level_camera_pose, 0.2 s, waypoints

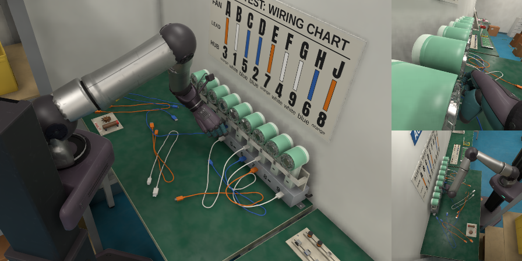R 108 829 953, 44 87 24, 47 0 -88, 15, tips 17 26 107, 17 67 108, 6 44 74, -10 40 66, -22 39 58. Base. Camera 901, 1 66 75, 100 -1 0
R527707488544587524547500412015t500500500i500500500m500500500r500500500l500500500 B500500500

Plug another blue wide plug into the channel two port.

R524704486544587524547500412014i500499500l500500501
